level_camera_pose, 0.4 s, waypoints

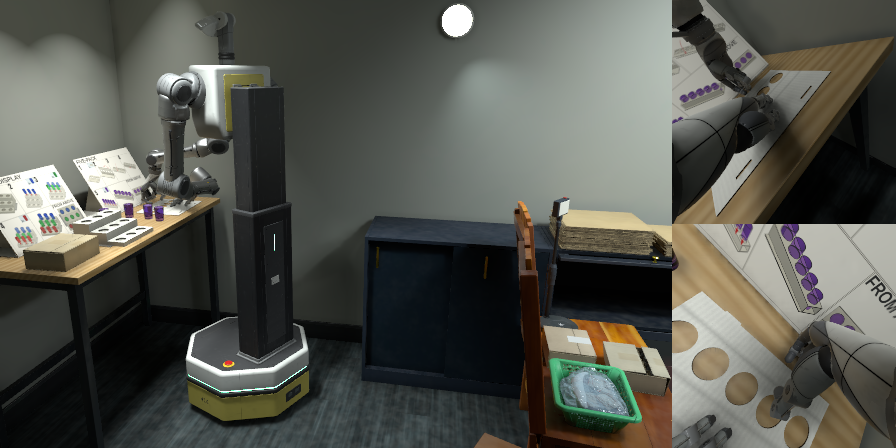R -905 651 2597, 40 92 -1, -92 40 2, 26, tips 15 21 122, 17 79 123, 7 47 80, -11 43 72. L -707 681 2510, 0 100 8, 81 5 -58, 40, tips 30 -105 101, 29 -155 104, 5 -166 110, -19 -156 106. Base. Camera 665, 0 28 96, 100 -1 0
R274663899540592499408540502026t500500500i500500500m500500500r500500500 L323670878500600508581505442040t500500500i500500500m500500500r500500500 B500500500

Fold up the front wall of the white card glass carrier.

R277663899540591499409540502027i500503501 L323674876508600502581495442025t499500500m497527522
